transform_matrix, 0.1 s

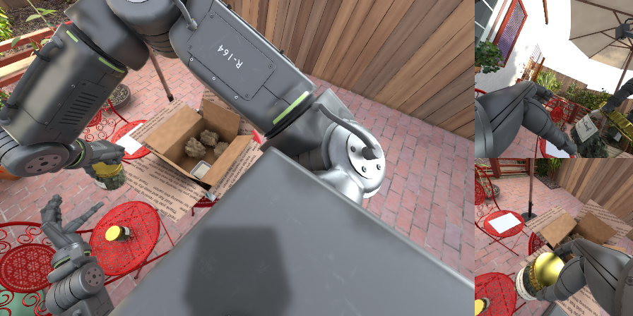R 505 47 1037, 16 35 -92, 35 -89 -28, 62, tips 12 3 105, 20 78 106, 5 78 105, -8 36 47, -19 36 42. L 490 159 998, 65 -73 -23, -75 -56 -36, 81, tips 13 10 103, 18 -89 104, 3 -89 105, -11 -90 102, -24 -88 86. Camera 97 -47 1431, 33 -37 -87, -74 -67 0
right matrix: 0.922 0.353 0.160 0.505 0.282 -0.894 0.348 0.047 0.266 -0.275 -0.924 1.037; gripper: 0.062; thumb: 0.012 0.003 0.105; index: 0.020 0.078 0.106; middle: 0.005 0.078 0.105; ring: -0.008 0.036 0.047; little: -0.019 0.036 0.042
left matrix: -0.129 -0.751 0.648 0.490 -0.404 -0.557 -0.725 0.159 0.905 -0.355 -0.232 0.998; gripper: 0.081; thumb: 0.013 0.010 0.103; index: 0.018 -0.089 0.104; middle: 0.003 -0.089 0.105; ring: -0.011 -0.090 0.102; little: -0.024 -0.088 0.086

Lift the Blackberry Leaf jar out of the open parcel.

right matrix: 0.963 0.213 0.166 0.512 0.139 -0.918 0.372 0.088 0.231 -0.335 -0.913 1.026; gripper: 0.047; thumb: 0.016 0.050 0.092; index: 0.018 0.054 0.105; middle: 0.005 0.052 0.100; little: -0.018 0.036 0.042
left matrix: -0.158 -0.736 0.658 0.480 -0.381 -0.570 -0.728 0.155 0.911 -0.366 -0.190 0.994
